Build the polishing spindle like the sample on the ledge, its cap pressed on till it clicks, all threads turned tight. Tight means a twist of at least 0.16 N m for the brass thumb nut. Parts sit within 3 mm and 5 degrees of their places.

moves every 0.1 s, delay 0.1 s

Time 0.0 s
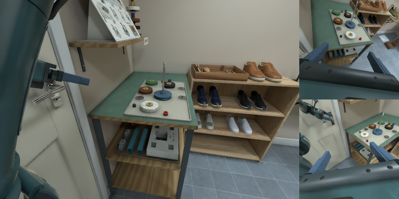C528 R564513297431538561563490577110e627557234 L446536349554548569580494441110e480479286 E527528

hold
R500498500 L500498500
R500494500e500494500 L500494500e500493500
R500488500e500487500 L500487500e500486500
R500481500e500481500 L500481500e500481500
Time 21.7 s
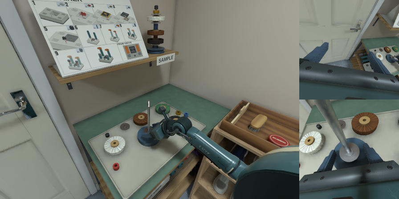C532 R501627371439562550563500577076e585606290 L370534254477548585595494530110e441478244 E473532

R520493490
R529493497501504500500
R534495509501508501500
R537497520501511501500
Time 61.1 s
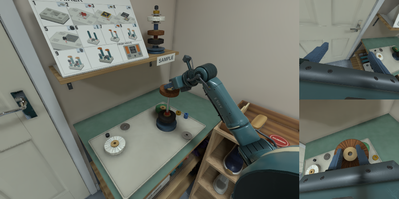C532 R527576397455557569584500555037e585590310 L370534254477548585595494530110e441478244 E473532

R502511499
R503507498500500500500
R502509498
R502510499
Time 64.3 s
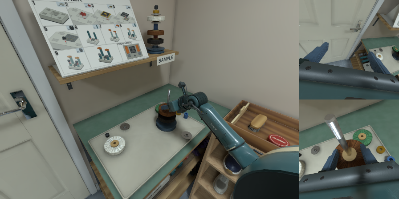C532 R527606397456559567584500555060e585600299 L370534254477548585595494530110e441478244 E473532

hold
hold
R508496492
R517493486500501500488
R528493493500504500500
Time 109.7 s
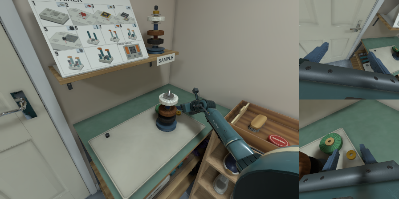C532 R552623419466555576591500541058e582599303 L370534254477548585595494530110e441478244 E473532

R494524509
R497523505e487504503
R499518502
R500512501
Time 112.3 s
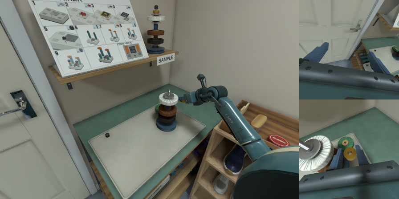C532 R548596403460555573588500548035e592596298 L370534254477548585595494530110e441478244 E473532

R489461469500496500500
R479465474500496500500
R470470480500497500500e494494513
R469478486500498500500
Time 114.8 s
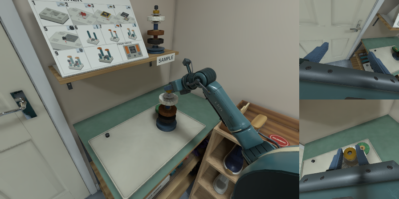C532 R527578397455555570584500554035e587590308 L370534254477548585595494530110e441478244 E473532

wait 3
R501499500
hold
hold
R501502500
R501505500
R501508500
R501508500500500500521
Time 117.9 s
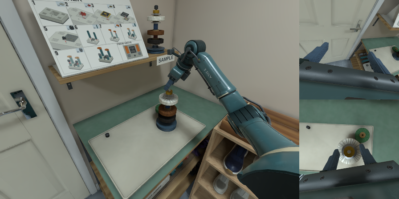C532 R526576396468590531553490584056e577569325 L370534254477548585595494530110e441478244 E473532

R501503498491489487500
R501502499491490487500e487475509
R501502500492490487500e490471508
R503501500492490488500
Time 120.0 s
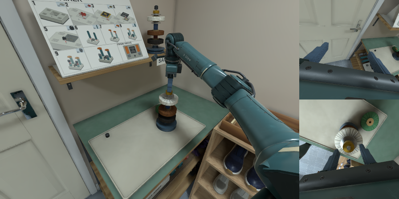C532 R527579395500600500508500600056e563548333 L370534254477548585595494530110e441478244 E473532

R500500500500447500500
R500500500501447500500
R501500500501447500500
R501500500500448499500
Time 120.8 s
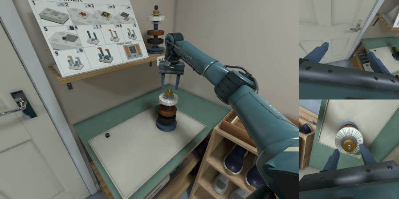C532 R528578395500600500400500505056e564545333 L370534254477548585595494530110e441478244 E473532

R500500500
hold
R500500500500500500500
hold
R500501500
R500506500
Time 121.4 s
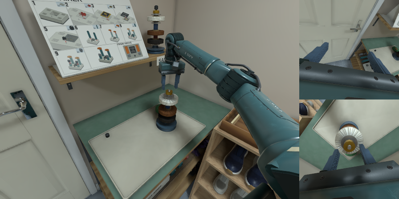C532 R528578395500600500403500477056e565543333 L370534254477548585595494530110e441478244 E473532

R500512500
R500515500
R500514500
R500508500
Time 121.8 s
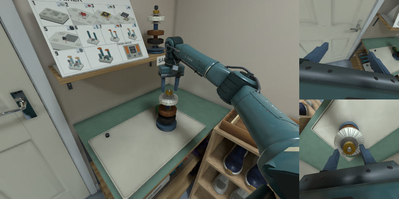C532 R527583395500600500403500477056e566545333 L370534254477548585595494530110e441478244 E473532

hold
hold
R500500500500500500460
R500500500500500500460
R500500500500500500460
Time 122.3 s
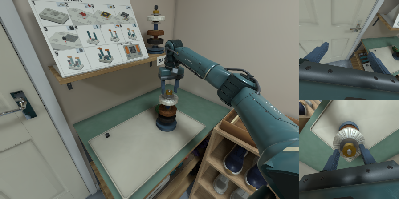C532 R528585395500600500403500478055e566546333 L370534254477548585595494530110e441478244 E473532

R500500500499500500460
R500500500499500500463
R500500500500500500500
hold
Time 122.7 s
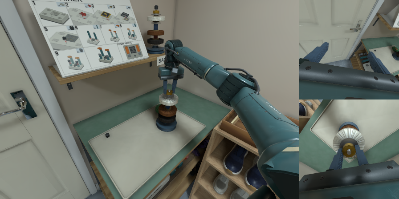C532 R527585395500600500403500478034e566546333 L370534254477548585595494530110e441478244 E473532

hold
R500500500500522500500
R500500500500545500500
R500500500500552501500
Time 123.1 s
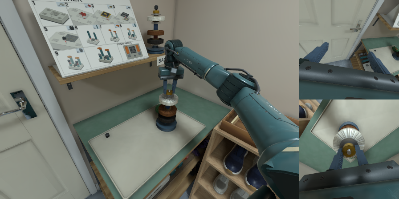C532 R527585395500600500400500491033e566546333 L370534254477548585595494530110e441478244 E473532

R500500500499553501500
R500500500499553501500
R499501500500554501500
R499501500500553501500
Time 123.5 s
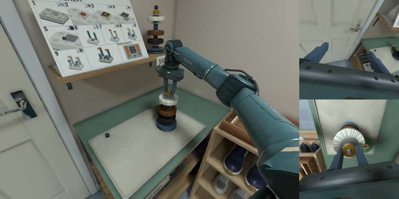C532 R528585395501600500424500565033e566547333 L370534254477548585595494530110e441478244 E473532

R499501501499553501500
R499501501500553501500
R499501501500553501500
R499501501500553501500e498506500
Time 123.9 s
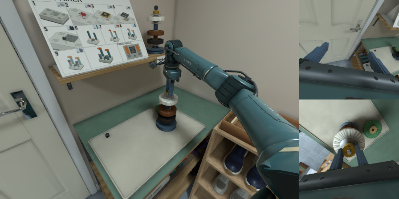C532 R528585395501600500494500600033e565548333 L370534254477548585595494530110e441478244 E473532

R499501501500554501500
R499501502500553501500
R499501502500553501500
R499501502500553501500
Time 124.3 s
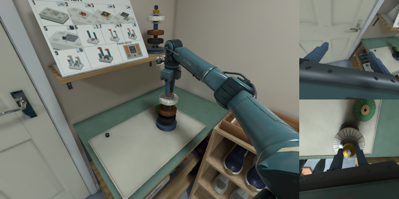C532 R528585395501600500568500573033e564549333 L370534254477548585595494530110e441478244 E473532

R499501502500553501500
R499502502500554501500
R500502503501553501500
R500502503501553501500
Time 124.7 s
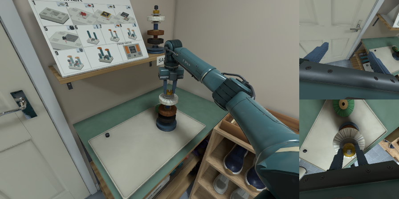C532 R527585395501600499600499502033e564551333 L370534254477548585595494530110e441478244 E473532

R500502503500553501500
R500502503501554501500e498507499
R501502503501553501500
R501502503501554501500
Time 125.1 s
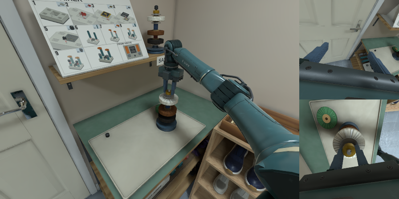C532 R527585395501600499570499429033e562552333 L370534254477548585595494530110e441478244 E473532

R501502502501554501500
R501502502501553501500e502502500
R501502502500553501500
R501502502500553501500
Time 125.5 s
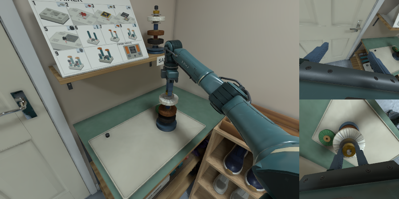C532 R527585395500600499497499400033e562554333 L370534254477548585595494530110e441478244 E473532

R501502501500550500500
R501502501500531500500
R501502501500511500500
hold
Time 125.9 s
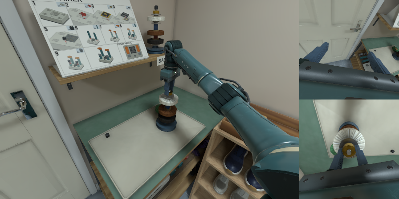C532 R527585395500600500436500423033e561555333 L370534254477548585595494530110e441478244 E473532

hold
R501502501500500500514
hold
hold
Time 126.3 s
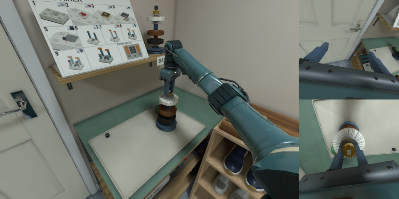C532 R527585395500600500435500424036e561555333 L370534254477548585595494530110e441478244 E473532

hold
R500500499501488500500
R500500500501467500500
R500500500500453500500
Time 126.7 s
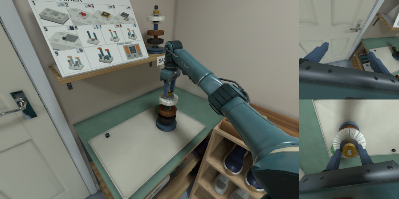C532 R527586395500600500440500420047e562555333 L370534254477548585595494530110e441478244 E473532

R500499500500449500500
R500500500501448500500
R500500500501448500500
R500500500500449500500
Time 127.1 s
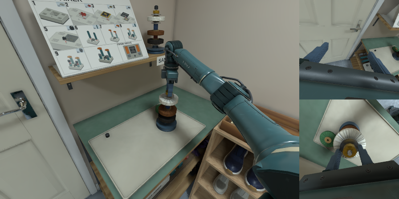C532 R527586395500600500511500401047e563553333 L370534254477548585595494530110e441478244 E473532

R500499500500449499500
R500499500501448500500
R500500500501448500500
R501500500500448500500
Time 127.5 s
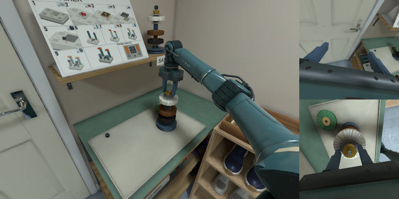C532 R527586395500600500578500437047e564551333 L370534254477548585595494530110e441478244 E473532

R500500500500448500500
R500500500501448500500
R500500500501449500500
R500500500500449500500
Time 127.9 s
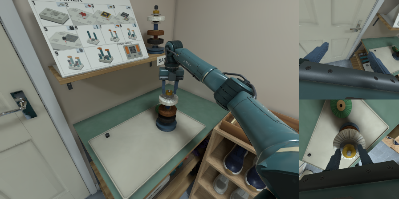C532 R528586395500600500599500511047e565550333 L370534254477548585595494530110e441478244 E473532

R500500500500448499500
R499500500501448500500
R500499500501449500500
R501499500500448500500
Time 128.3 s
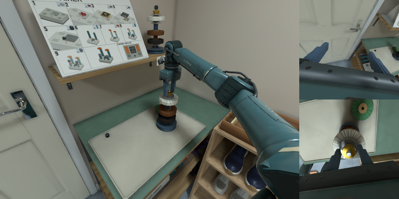C532 R527586395500600500563500578047e565548333 L370534254477548585595494530110e441478244 E473532

R500500500500449500500
R499501500501448500500
R500500500501449500500
R500499500500449500500
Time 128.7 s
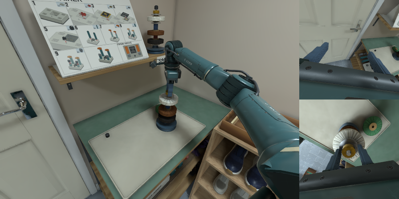C532 R527586395500600500499500600047e566547333 L370534254477548585595494530110e441478244 E473532

R500499500500448500500
R500500500500448500500
R500500500501449499500
R500500500501448500500
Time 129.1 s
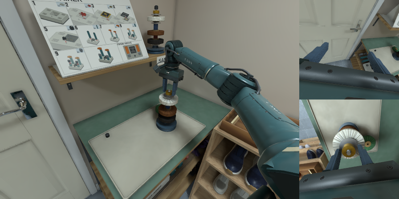C532 R527585395500600500423500563047e566546333 L370534254477548585595494530110e441478244 E473532

R500500500500448500500
R500500500500460500500
R499500500500481500500
hold
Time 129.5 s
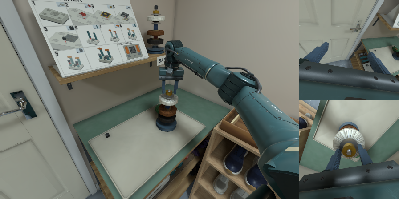C532 R527585395500600500400500497047e567545333 L370534254477548585595494530110e441478244 E473532

hold
R500500500500500500460
R500500500500500500460
R500500500500500500460
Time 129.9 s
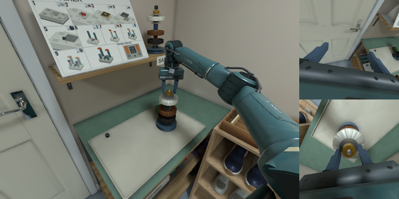C532 R527585395500600500400500492043e566545333 L370534254477548585595494530110e441478244 E473532

R500500500500500500462
R500500500
hold
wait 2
R500500500500522500500
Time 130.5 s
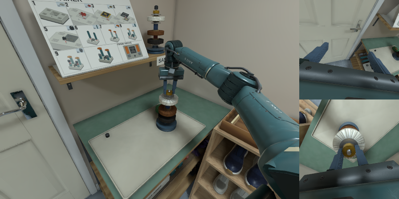C532 R527585395500600500400500492033e566545333 L370534254477548585595494530110e441478244 E473532

R500500500500544500500
R500500500500551500500e498506500
R500500500500551500500
R500500500499552500500
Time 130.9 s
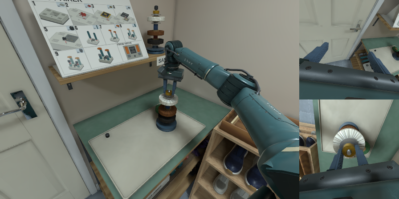C532 R527586395500600500414500551033e566547333 L370534254477548585595494530110e441478244 E473532

R499500500499552501500
R499500500500552501500
R499500501499552500500
R499500501499552501500
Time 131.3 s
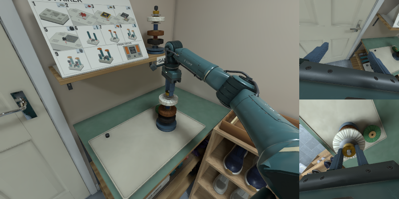C532 R528586395500600500476500597033e566548333 L370534254477548585595494530110e441478244 E473532

R499500501500552501500
R499500501500551501500
R499500501500551501500
R499500502500552501500
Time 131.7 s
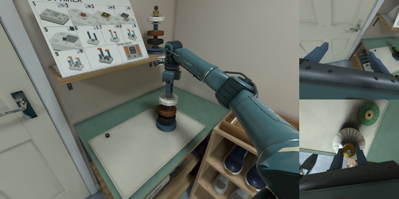C532 R528586395501600500551499586033e566549333 L370534254477548585595494530110e441478244 E473532

R499500502500552501500
R499500502500552501500
R499500502500552501500
R500500502500551501500
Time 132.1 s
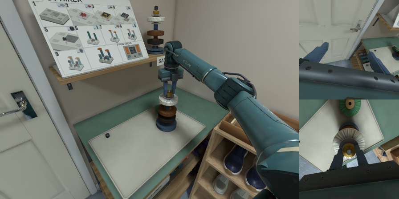C532 R527586395501600500597499524033e565550333 L370534254477548585595494530110e441478244 E473532

R500500502500551502500
R500500502500553502500
R500500502500552501500
R500500502501552501500e498507500
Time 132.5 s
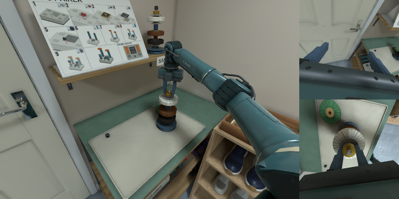C532 R527586395501600499586499449033e564551333 L370534254477548585595494530110e441478244 E473532

R501500502501552501500
R501500502500552501500
R501500502500551501500
R501500502501552501500
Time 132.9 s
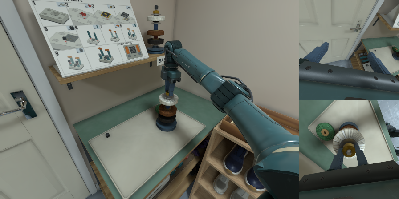C532 R527586395501600499525499403033e563553333 L370534254477548585595494530110e441478244 E473532

R501500502500553501500
R501500501500552501500
R501500501500548500500
R501500501500530500500
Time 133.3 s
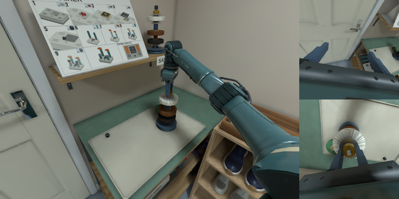C532 R527586395500600500449500414033e562554333 L370534254477548585595494530110e441478244 E473532

hold
hold
hold
R501500501500500500514
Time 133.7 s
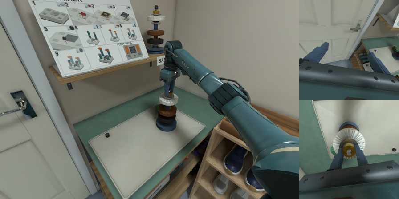C532 R527586395500600500435500424033e562554333 L370534254477548585595494530110e441478244 E473532

hold
hold
hold
R500499499501488500500
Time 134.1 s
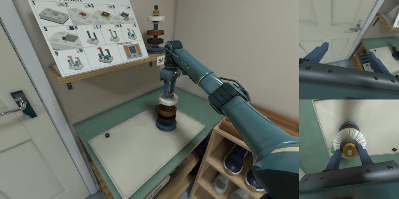C532 R527586395500600500435500424047e561554333 L370534254477548585595494530110e441478244 E473532

R500500500501467500500
R500500500500453500500
R500500500500449500500
R500500500500449500500
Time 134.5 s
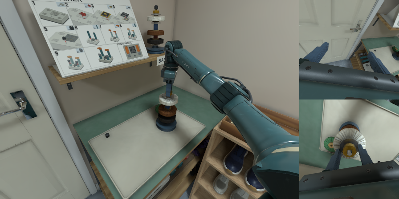C532 R527586395500600500481500402047e562553333 L370534254477548585595494530110e441478244 E473532

R500500500500449500500
R500500500501449500500
R500500500501448500500
R500500500500448500500
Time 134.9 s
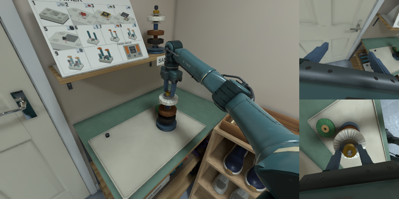C532 R527586395500600500556500417047e564552333 L370534254477548585595494530110e441478244 E473532

R500500500500449500500
R500500500501449500500
R500500500501448500500
R500500500501448500500
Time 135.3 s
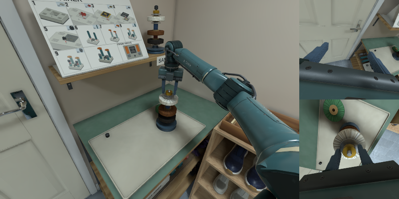C532 R527586395500600500598500480047e565550333 L370534254477548585595494530110e441478244 E473532

R500500500501448500500
R500500500500449499500
R500500500500448499500
R500500500500449500500
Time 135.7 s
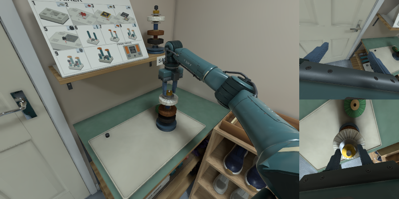C532 R527586395500600500583500556047e565549333 L370534254477548585595494530110e441478244 E473532

R500500500501448500500
R500500500501448500500
R500500500500448500500
R500500500500448500500
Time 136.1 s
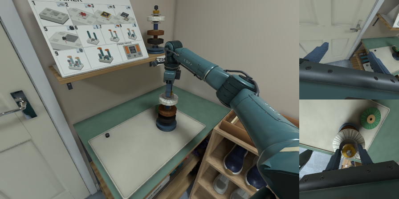C532 R527586395500600500519500598047e566548333 L370534254477548585595494530110e441478244 E473532

R500500500500449500500
R501499500500448500500e499501500
R500500500501448500500
R500501500501448500500
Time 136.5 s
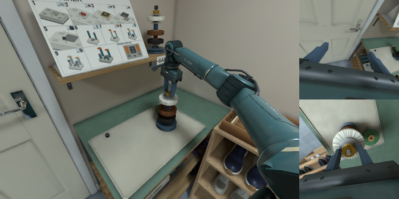C532 R527585395500600500453500588047e566547333 L370534254477548585595494530110e441478244 E473532

R500500500500449500500
R500499500500448499500
R499500500501448499500
R500500500500460500500
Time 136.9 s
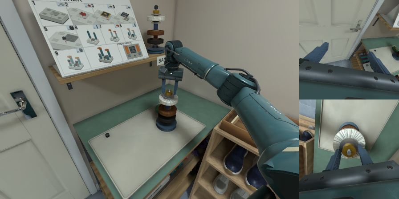C532 R527586395500600500402500519047e566546333 L370534254477548585595494530110e441478244 E473532

R501500500500481500500
R500500500
hold
R500500500500500500460
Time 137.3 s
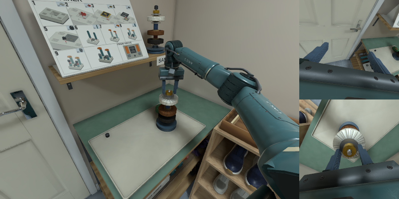C532 R527586395500600500400500492047e567546333 L370534254477548585595494530110e441478244 E473532

R500500500500500500460
R500500500500500500460
R500500500500501500467
hold
